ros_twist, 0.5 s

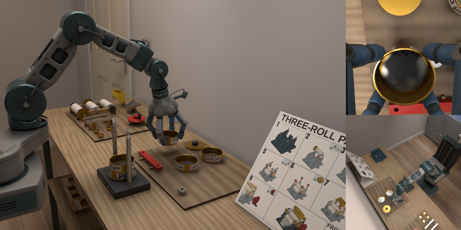R 636 86 88, 19 -1 -98, -73 -67 -13, 75, tips 0 -45 157, 47 0 157, 0 49 157, -47 0 157. Base. Camera 77 -904 562, 48 82 -33, 87 -50 1

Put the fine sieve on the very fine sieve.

twist: {linear: {x: -0.070, y: -0.030, z: 0.148}, angular: {x: -0.10, y: -0.29, z: 0.02}}
gripper: {position: 0.060}
thumb: {thumb_x: 0.000, thumb_y: 0.000, thumb_z: 0.000}
index: {index_x: 0.000, index_y: 0.000, index_z: 0.000}
middle: {middle_x: 0.000, middle_y: 0.000, middle_z: 0.000}
ring: {ring_x: 0.000, ring_y: 0.000, ring_z: 0.000}
cmd_vel: {linear: {x: 0.000, y: 0.000}, angular: {z: 0.000}}
